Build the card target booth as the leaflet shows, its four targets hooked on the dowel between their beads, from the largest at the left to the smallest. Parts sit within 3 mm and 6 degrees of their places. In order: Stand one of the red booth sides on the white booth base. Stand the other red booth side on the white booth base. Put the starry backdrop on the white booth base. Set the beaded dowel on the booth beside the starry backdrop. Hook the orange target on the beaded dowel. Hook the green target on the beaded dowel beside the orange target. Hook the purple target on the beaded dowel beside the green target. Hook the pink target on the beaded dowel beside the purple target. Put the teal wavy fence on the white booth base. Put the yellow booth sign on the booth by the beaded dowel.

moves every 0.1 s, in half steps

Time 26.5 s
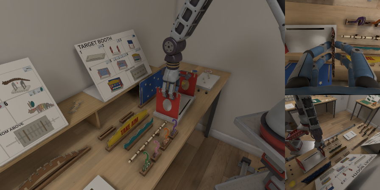C533 R536612421500600498447498415005t519491646i518512646m482511646r482491646e572470387

R500456502500502500500t500490500i500508500m500509500r500491500
R497430505500512500500t500491501m500508501
R494422509500526500500t500495501i500504501m500504501r500494501
R487438519502546500500i500500501m500500501
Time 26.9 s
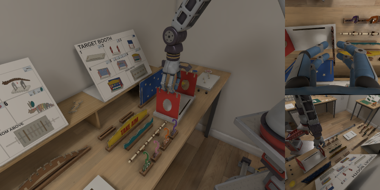C533 R535600422500600498440498420021t519482646i518519646m482519646r482483646e578464381

R483466528502560500500
R478488535500568498500
R478494536500570500500
R474500537500570500500
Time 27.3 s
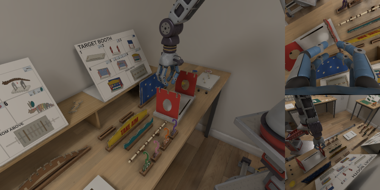C533 R531596428500600499411499454020t519482647i518518647m482518647r482482647e578465383

R474502537500570500500
R473504540500570500500
R475504539502570500500
R471504544502570500500
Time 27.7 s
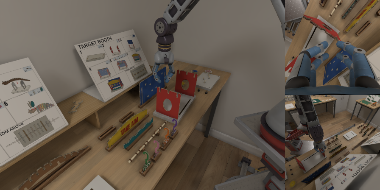C533 R526596436499600499400499501020t519482647i518518647m482518647r482482647e574469387

R468506547500570500500
R465506553500568500500
R463506555500564498500
R467506551502552498500
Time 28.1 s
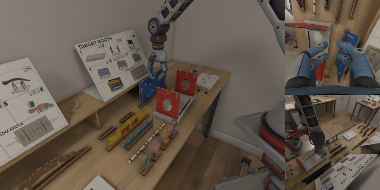C533 R519597446500600499411500546020t519482647i518518647m482518647r482482647e570475393

R475504539502536500500
R486502521502518500500
hold
R498500500500502500500
